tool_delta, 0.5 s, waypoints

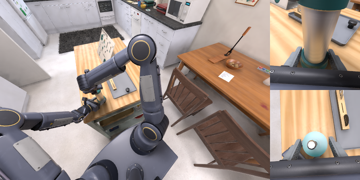R -284 528 391, -20 87 46, 91 0 41, 68. L -285 652 389, 39 41 83, 91 0 -42, 65. Base. Camera 680, 0 81 59, 100 0 0

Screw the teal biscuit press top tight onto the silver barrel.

R500500500551500412500 L500500500500500500490 B500500500
